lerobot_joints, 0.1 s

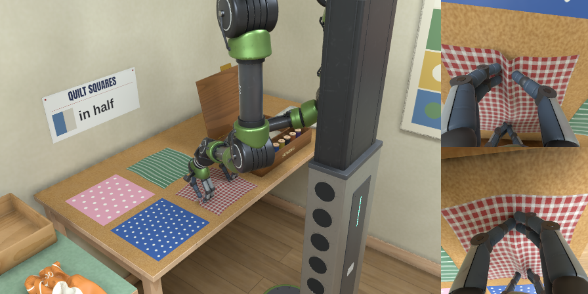R joints -30 -10 81 -30 -40 -132, 401 -79 18, 0 0 -100, -100 1 0, 0, tips 0 -6 146, 12 8 147, -12 8 147. L joints -27 -10 82 -29 -38 -136, 405 94 18, 0 1 -100, 100 0 0, 17, tips 0 4 146, 12 -30 147, -12 -29 147. Torso joints 839. Base. Camera -562 1069 965, 58 -66 -48, -76 -64 -4
{"right_j1.pos": -29.6, "right_j2.pos": -9.5, "right_j3.pos": 81.1, "right_j4.pos": -30.0, "right_j5.pos": -39.6, "right_j6.pos": -132.1, "right_grip.pos": 0, "right_thumb_x.pos": 0.0, "right_thumb_y.pos": -6.2, "right_thumb_z.pos": 146.1, "right_index_x.pos": 11.5, "right_index_y.pos": 7.9, "right_index_z.pos": 147.2, "right_middle_x.pos": -11.5, "right_middle_y.pos": 8.5, "right_middle_z.pos": 147.1, "left_j1.pos": -26.9, "left_j2.pos": -10.1, "left_j3.pos": 81.6, "left_j4.pos": -28.5, "left_j5.pos": -38.2, "left_j6.pos": -136.0, "left_grip.pos": 13, "left_thumb_x.pos": 0.0, "left_thumb_y.pos": 3.9, "left_thumb_z.pos": 146.1, "left_index_x.pos": 11.5, "left_index_y.pos": -30.3, "left_index_z.pos": 146.8, "left_middle_x.pos": -11.5, "left_middle_y.pos": -29.1, "left_middle_z.pos": 146.6, "t1.pos": 838.9, "forward.pos": 0.0, "left.pos": 0.0, "turn_left.pos": 0.0}

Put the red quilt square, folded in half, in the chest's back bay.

{"right_j1.pos": -29.5, "right_j2.pos": -9.3, "right_j3.pos": 80.3, "right_j4.pos": -30.2, "right_j5.pos": -39.1, "right_j6.pos": -131.8, "right_grip.pos": 0, "right_thumb_x.pos": 0.0, "right_thumb_y.pos": 4.8, "right_thumb_z.pos": 140.0, "right_index_x.pos": 11.5, "right_index_y.pos": -2.6, "right_index_z.pos": 143.2, "right_middle_x.pos": -11.5, "right_middle_y.pos": -1.5, "right_middle_z.pos": 143.1, "left_j1.pos": -26.8, "left_j2.pos": -10.1, "left_j3.pos": 81.6, "left_j4.pos": -28.4, "left_j5.pos": -38.2, "left_j6.pos": -136.1, "left_grip.pos": 0, "left_thumb_x.pos": 0.0, "left_thumb_y.pos": -17.2, "left_thumb_z.pos": 132.4, "left_index_x.pos": 11.5, "left_index_y.pos": -10.0, "left_index_z.pos": 141.2, "left_middle_x.pos": -11.5, "left_middle_y.pos": -9.3, "left_middle_z.pos": 141.1, "t1.pos": 838.5, "forward.pos": 0.0, "left.pos": 0.1, "turn_left.pos": 0.0}
